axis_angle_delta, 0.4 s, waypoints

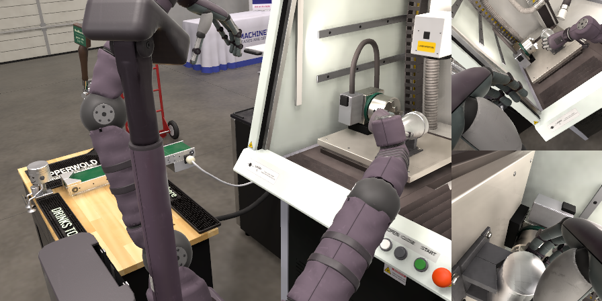R 875 181 288, 94 0 -34, 0 100 0, 57, tips 16 3 141, 21 75 141, 3 75 141, -13 67 136, -28 69 121. L 333 360 586, 0 0 -100, -100 0 0, 114, tips 15 24 137, 21 -109 141, 4 -109 140, -13 -110 136, -28 -111 118. Camera -254 -581 820, 49 77 -41, 83 -56 -6

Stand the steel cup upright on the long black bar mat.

right position: -0.6 0.0 2.1; rotation: 0.20 0.50 0.84 0.1; gripper: 4.2; thumb: 0.0 3.0 -0.4; index: -0.1 -2.1 -0.5; middle: 0.1 -1.3 -0.4; ring: 0.0 -0.3 -0.1; little: 0.0 0.0 0.0
left position: 0.2 0.0 -0.9; rotation: -0.99 0.16 0.00 3.2
